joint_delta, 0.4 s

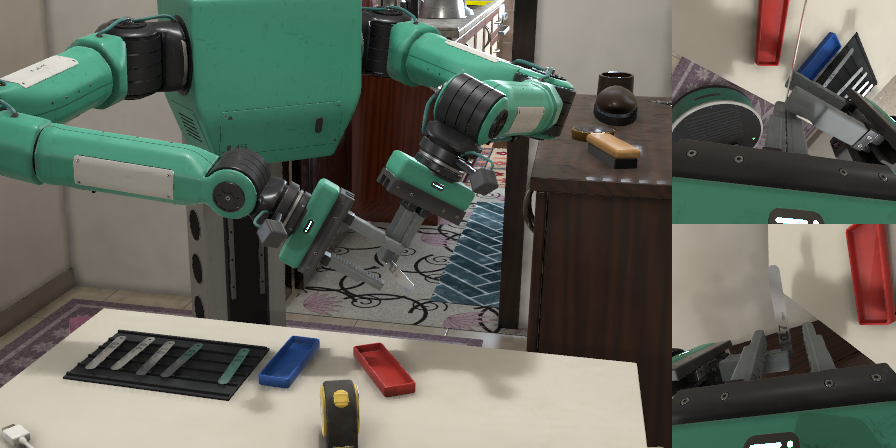R joints 80 49 -91 102 -89 22 -109, 681 -102 127, 47 74 -49, -14 -48 -87, 40. L joints 80 11 -74 69 -82 80 -135, 661 -83 132, -14 -47 -87, -15 -86 49, 0. Torso joints 561. Camera 1596 -636 514, -85 43 -30, 46 89 -1

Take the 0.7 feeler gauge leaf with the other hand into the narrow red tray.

R500536535501578538423500 L501485482477477493494500
